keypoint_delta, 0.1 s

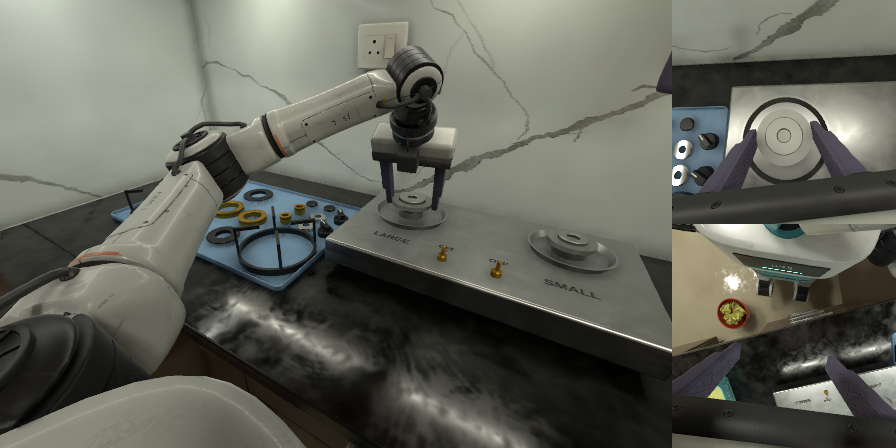R 173 0 69, 0 100 0, -59 0 81, 128. L 154 249 560, 20 87 44, 91 0 -41, 79. Base. Head 54 29. Camera 353, 0 48 88, 100 0 0

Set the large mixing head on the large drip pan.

R500500500 L500507500491500504509499496 B500500500 E499500
